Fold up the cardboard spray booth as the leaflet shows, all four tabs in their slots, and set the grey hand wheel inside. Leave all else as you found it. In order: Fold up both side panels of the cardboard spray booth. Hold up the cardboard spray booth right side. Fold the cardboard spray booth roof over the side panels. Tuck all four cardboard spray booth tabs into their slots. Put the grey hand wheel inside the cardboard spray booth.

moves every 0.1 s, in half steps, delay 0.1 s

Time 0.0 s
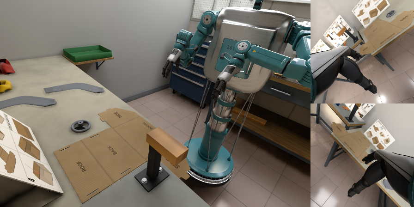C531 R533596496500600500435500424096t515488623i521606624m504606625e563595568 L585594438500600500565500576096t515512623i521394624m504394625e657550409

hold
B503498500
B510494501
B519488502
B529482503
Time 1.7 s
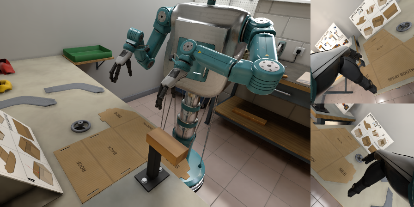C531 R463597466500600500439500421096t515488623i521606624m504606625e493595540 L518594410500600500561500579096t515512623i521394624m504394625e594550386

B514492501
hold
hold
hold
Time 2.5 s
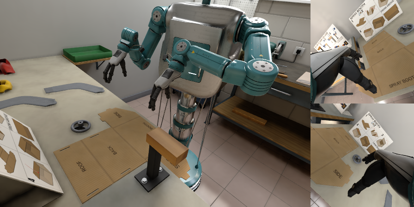C531 R458597464500600500439500421096t515488623i521606624m504606625e486595537 L514594408500600500561500579096t515512623i521394624m504394625e587550383

hold
Lm500503500
Li498500500m500520498
Li496500500m500547483
Li495500500m502555459
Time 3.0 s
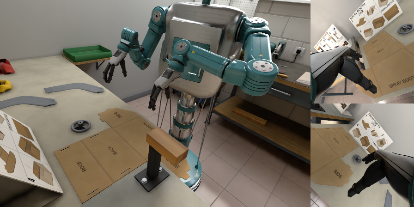C531 R458596464500600500439500421096t515488623i521606624m504606625e486595537 L513594408500600500561500579096t515512623i521394624m504401625e587550383

Lm502538455
Li498500500m502514469
hold
Lm500500496
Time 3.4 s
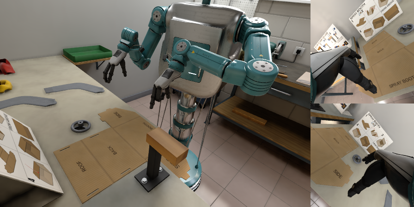C531 R458596464500600500439500421096t515488623i521606624m504606625e486595537 L514594408500600500561500579071t515512623i516396624m506456579e587550383

hold
Rm500497500
Ri498500500m500480498
Ri496500500m500453483
Ri495500500m502445459
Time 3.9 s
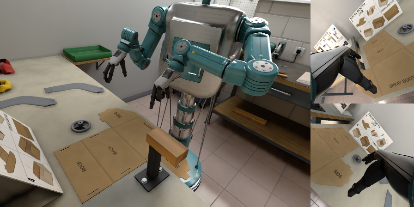C531 R458596464500600500439500421096t515488623i521606624m504599625e486595537 L514594408500600500561500579072t515512623i515394624m506456575e587550383

Rm502462455
Ri498500500m502486469
hold
Rm500500496
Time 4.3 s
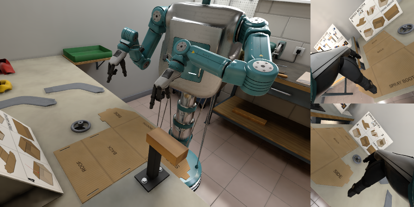C531 R458596464500600500439500421072t515488623i516604624m506544579e486595537 L514594408500600500561500579072t515512623i515394624m506456575e587550383

Rt500501500i500499500 Lt500499500i500501500
R498504502500500498500t500506501i500493501 L505504492t500494502i500506502
R494510504498502496500t500511501i500488501 L515512481504502502500t500489501i500511501
R490520507497504492500t500514500i500485497 L530522464508504503500t500486500i500515498
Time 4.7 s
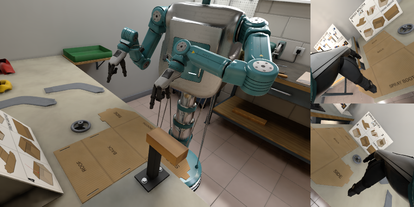C531 R458597464500600500439500421068t515490623i516602625m506544575e486595537 L514594408500600500561500579069t515510624i516397624m506456575e588550383

R487528511495504490500t500513496i500486491 L545532447510506505500t500489498i500512496
R483534513495504488500t500512489i500487483 L554540434512508507500t500491493i500510489
R481538515495506486500t500512484i500490487 L557542428514508507500t500489486i500511485e618490496
R481540515495506484500t500507488i500497492 L559544426514508507500t500490485i500509487e610484503
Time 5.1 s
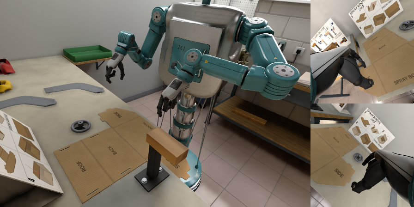C531 R456602466507600497437502422040t516508620i516581615m506544575e489596541 L522601398497600507564496577044t516494622i516415620m506456575e606551381

R481540513495506484500t500504493i500498498 L559544426514508507500t499496491i500503493e599482510
R481540513493506486500t500503498m500500499 L559546426514508507500t500499497i500498500e587484514
R481538513493506486500t500500499i500499500 L557544426515506509500t500495498i500502499m500500498e573482515
R481540515495506486500t500501500i500499500 L557546428515508509500t501497498i500501500m500500499
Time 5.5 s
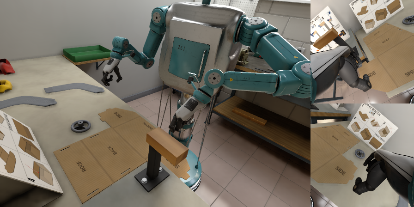C531 R452610469518598492434506425029t516516608i516576608m506544575e493596545 L534610383493598518569492572031t515486608i516423608m506456575e626547382

R479538515495506486500t500503499i500496499m500500498 L557546428514508507500t500498500i500502499
R481538515495506486500t500499500i500500499m500500501 L555544428512508507500t500500499i500499500m500500501
R483536513495506486500t500500499i500501500m500500501 L554540432512506507500
R485530511495504488500 L545532445510506505500
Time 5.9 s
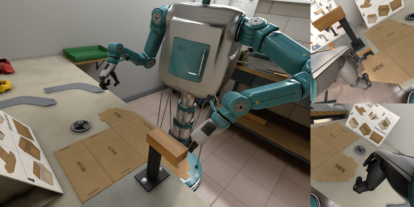C531 R449618472528595488432510427027t516518607i516574607m506544573e495596547 L546619369489595529573488567027t516482607i516424607m506456574e636544385

R489522509497502492500 L529522460506504504500
R494512504500502496500 L515512479
R498504502 L505504492
hold
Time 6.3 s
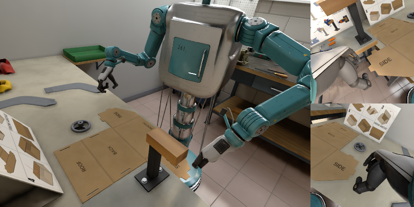C531 R446623473533593485431513429028t516517606i516576607m506544574e495596547 L553624360487593534575487565028t516482606i516423607m506456574e637545385

hold
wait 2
L500500502
L500502502
L500502502
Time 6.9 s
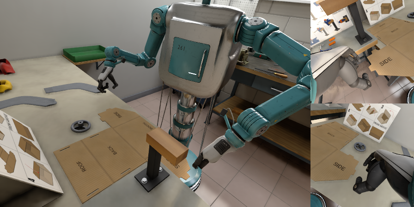C531 R446623474533593485431513429028t516517606i516576607m506544574e495596547 L553624360487593534575487565028t516482606i516423607m506456574e637545385

hold
hold
hold
R500506500e496504506 L500506500e502512502
R500522500e489512517 L500520500502500500500e507538508
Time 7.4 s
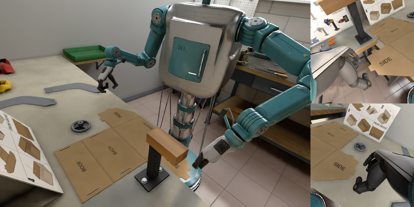C531 R446623474533593485431513429028t516517606i516576607m506544574e495596547 L553624360487593534575487565028t516482606i516423607m506456574e637545385

R500538500e483522523 L500538500i500501500e509564509
R500550500e482528525 L500552500e507576512
R500554500e483530523 L500556500e505574510
R500552500e485530521 L500552500e505568508
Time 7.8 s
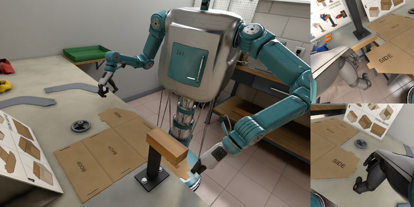C531 R446632474533593485431513429028t516517606i516576607m506544574e493599551 L553633360487593535575486564027t516482606i516424607m506456574e638556387

R500546500e485530517 L500544500e504562506
R500540500e483528517 L500540500e507562508
R500532500e481526519 L500532500e509558507
R500518500e477516520 L500518500e508544505
